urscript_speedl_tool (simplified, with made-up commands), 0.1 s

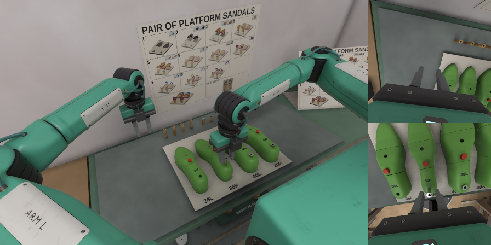R 104 492 410, -1 100 1, 91 0 42, 29. L -189 445 520, 0 100 0, 91 0 42, 33. Base. Camera 614, -5 62 78, 100 8 0

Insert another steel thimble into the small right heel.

right: speedl(in_tool([-0.004, 0.002, -0.029, 0.00, 0.00, 0.00]), a=5)
right: rq_move(188)
left: speedl(in_tool([0.000, 0.000, 0.000, 0.00, 0.00, 0.00]), a=5)
left: rq_move(179)
set_base([0.000, 0.000, 0.00])
